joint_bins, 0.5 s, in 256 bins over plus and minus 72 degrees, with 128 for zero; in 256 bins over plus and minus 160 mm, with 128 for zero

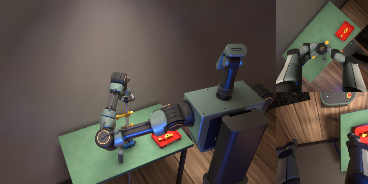R joints 0 -9 114 -10 -114 -94, 401 -201 154, 0 0 -100, 0 100 0, 126, tips 0 -75 146, 12 74 147, -12 74 147. L joints 20 62 123 78 -97 81, 471 338 421, 33 -24 -91, -68 -73 -6, 22, tips 0 20 144, 12 -19 146, -12 -19 146. Torso joints 735. Base. Camera -681 652 1422, 74 -25 -62, -32 -95 0

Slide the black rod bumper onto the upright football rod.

128 128 128 128 128 128 255 128 128 128 128 128 128 128 128 128 121 128 123 131 134 106 15 128 128 128 128 128 128 128 128 128 128 128 128 128
